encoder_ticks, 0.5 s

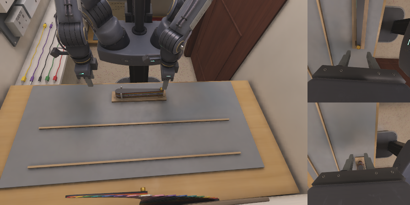R joints -39 20 -42 117 -9 48 95, 384 -222 971, 0 0 -100, -100 0 0, 32. L joints -12 29 13 115 -33 50 -45, 382 95 947, 0 0 -100, -100 5 0, 50. Torso joints 529. Base. Camera 857 -36 1552, -52 10 -85, 8 99 7
1600,2277,1566,3376,1947,2593,3124,32,1912,2373,2192,3360,1674,2618,1539,50,529,0,0,2048

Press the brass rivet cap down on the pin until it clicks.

1601,2277,1566,3375,1948,2593,3124,32,2038,2204,2192,3342,1748,2736,1313,50,529,0,0,2048
